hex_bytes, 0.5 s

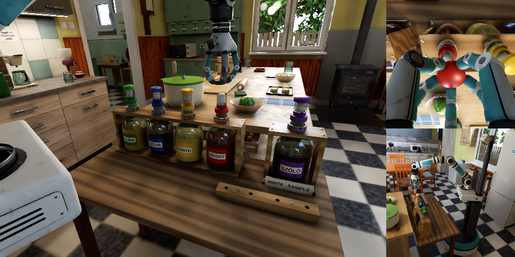R 88 135 737, -1 100 0, -21 0 98, 39, tips 0 -27 145, 26 -8 145, 17 23 145, -16 23 146, -26 -7 146. Base. Camera 491, -1 40 92, 100 3 0

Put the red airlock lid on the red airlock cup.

7958067DD800800800D7B800800800800800800800800800800800800800800800800800800
